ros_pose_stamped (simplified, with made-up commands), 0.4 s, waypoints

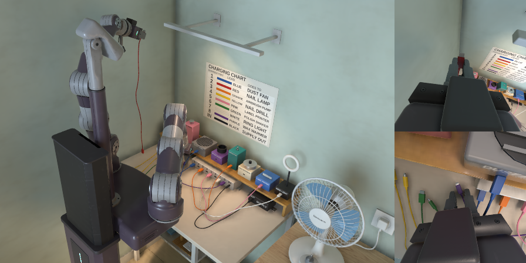R 500 151 37, 31 13 -94, 39 -92 0, 22. L 379 319 674, 87 28 -42, 25 -96 -10, 15. Base. Camera -642 -956 1154, 64 57 -51, 69 -73 4
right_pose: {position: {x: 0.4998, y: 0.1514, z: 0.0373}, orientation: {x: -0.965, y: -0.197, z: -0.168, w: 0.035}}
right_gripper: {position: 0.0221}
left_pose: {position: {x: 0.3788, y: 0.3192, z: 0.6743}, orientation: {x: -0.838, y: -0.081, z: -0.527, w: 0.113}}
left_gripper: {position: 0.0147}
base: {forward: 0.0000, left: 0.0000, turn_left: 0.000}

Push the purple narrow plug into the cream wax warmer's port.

right_pose: {position: {x: 0.5029, y: 0.1515, z: 0.0236}, orientation: {x: -0.945, y: -0.266, z: -0.184, w: 0.052}}
left_pose: {position: {x: 0.3788, y: 0.3195, z: 0.6743}, orientation: {x: -0.838, y: -0.081, z: -0.528, w: 0.113}}
left_gripper: {position: 0.0000}
base: {forward: 0.0006, left: -0.0003, turn_left: 0.000}
